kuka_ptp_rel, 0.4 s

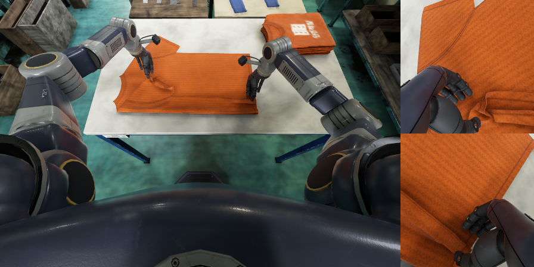R joints 40 60 -80 66 57 -82 24, 518 -238 838, -54 0 -84, 84 0 -54, 38, tips 14 21 125, 21 73 125, 4 73 125, -12 74 122, -28 76 109. L joints 22 75 -95 32 83 -61 11, 647 253 844, -40 0 -92, -92 0 40, 38, tips 15 -21 124, 21 -73 126, 4 -73 125, -12 -74 122, -28 -76 109. Torso joints 618. Base. Head 0 69. Camera 90 0 1453, 36 0 -93, 0 -100 0

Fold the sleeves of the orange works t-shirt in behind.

R: PTP_REL {A1 -1.10, A2 1.23, A3 0.28, A4 -1.57, A5 -1.71, A6 6.36, A7 0.12}
R: GRIP(44.3)
R: SET_thumb({thumb_x 0.9, thumb_y -1.5, thumb_z 0.0})
R: SET_index({index_x 0.0, index_y 2.0, index_z 0.0})
R: SET_middle({middle_x 0.0, middle_y 1.4, middle_z 0.0})
R: SET_ring({ring_x 0.0, ring_y 1.8, ring_z 0.1})
R: SET_little({little_x 0.0, little_y 1.7, little_z 0.0})
L: PTP_REL {A1 0.28, A2 0.42, A3 -0.93, A4 0.59, A5 -0.87, A6 6.25, A7 1.18}
L: GRIP(44.3)
L: SET_thumb({thumb_x -0.1, thumb_y 1.5, thumb_z 0.0})
L: SET_index({index_x 0.0, index_y -1.7, index_z 0.0})
L: SET_middle({middle_x 0.0, middle_y -1.6, middle_z 0.0})
L: SET_ring({ring_x 0.0, ring_y -1.4, ring_z 0.0})
L: SET_little({little_x 0.0, little_y -1.4, little_z 0.0})
